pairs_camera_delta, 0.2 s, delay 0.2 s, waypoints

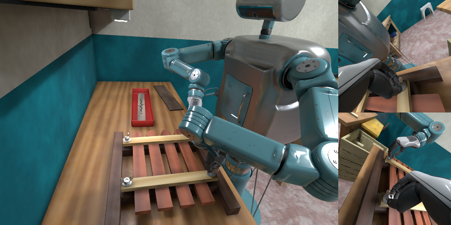R 97 76 769, -8 88 47, -27 44 -86, 9, tips 15 34 123, 21 60 125, 4 55 124. L 138 177 589, -8 88 47, -75 26 -61, 9, tips 16 -35 124, 21 -61 125, 4 -56 124. Base. Camera 520, 8 -88 -47

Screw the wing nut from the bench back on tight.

R: position x=-1 y=+5 z=+3 grip=-9 thumb thumb_x=+1 thumb_y=+7 thumb_z=-2 index index_x=+0 index_y=-6 index_z=-2 middle middle_x=+0 middle_y=+0 middle_z=+0 | L: position x=-1 y=+4 z=+2 rotation rx=+0.0 ry=+0.0 rz=-0.3 grip=-9 thumb thumb_x=+1 thumb_y=-6 thumb_z=-2 index index_x=+0 index_y=+6 index_z=-2 middle middle_x=+0 middle_y=+0 middle_z=+0 | base forward=+0 left=+0 turn_left=+0.0
